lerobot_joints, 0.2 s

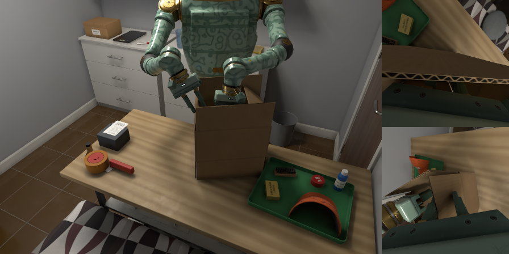R joints 50 17 -31 85 91 -109 73, 555 -93 347, 25 50 -83, 4 -86 -50, 34. L joints 72 7 -73 62 91 -97 86, 564 14 284, 19 -11 -98, 5 -99 13, 30. Torso joints 501. Base. Camera 1455 -67 919, -80 -5 -60, -5 100 -2
{"right_j1.pos": 50.1, "right_j2.pos": 17.3, "right_j3.pos": -31.1, "right_j4.pos": 85.4, "right_j5.pos": 91.2, "right_j6.pos": -108.8, "right_j7.pos": 73.2, "right_grip.pos": 31, "left_j1.pos": 72.0, "left_j2.pos": 6.7, "left_j3.pos": -73.4, "left_j4.pos": 62.4, "left_j5.pos": 91.2, "left_j6.pos": -97.0, "left_j7.pos": 85.6, "left_grip.pos": 27, "t1.pos": 500.6, "forward.pos": 0.0, "left.pos": 0.0, "turn_left.pos": 0.0}

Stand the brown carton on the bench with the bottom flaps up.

{"right_j1.pos": 49.2, "right_j2.pos": 16.9, "right_j3.pos": -30.5, "right_j4.pos": 84.6, "right_j5.pos": 91.0, "right_j6.pos": -107.3, "right_j7.pos": 71.3, "right_grip.pos": 23, "left_j1.pos": 72.0, "left_j2.pos": 6.6, "left_j3.pos": -73.3, "left_j4.pos": 62.0, "left_j5.pos": 91.2, "left_j6.pos": -97.0, "left_j7.pos": 85.2, "left_grip.pos": 27, "t1.pos": 500.2, "forward.pos": -0.1, "left.pos": 0.0, "turn_left.pos": 0.0}
